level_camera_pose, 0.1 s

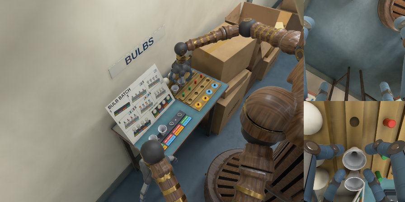R 81 1150 1079, 0 100 0, 8 0 -100, 64, tips 0 -42 179, 43 0 179, 0 42 179, -42 0 179. L -75 957 315, 0 100 0, 67 0 75, 195, tips 0 110 179, 110 0 179, 0 -110 179, -110 0 179. Base. Camera 1219, -9 78 62, 99 11 0
R520788520500600500508500400064t500500500i500500500m500500500r500500500 L481739329500600500567500575195t500500500i500500500m500500500r500500500 B500500500

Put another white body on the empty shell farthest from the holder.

R520789520500600500508500400056t500505500i495500500m500495500r505500500
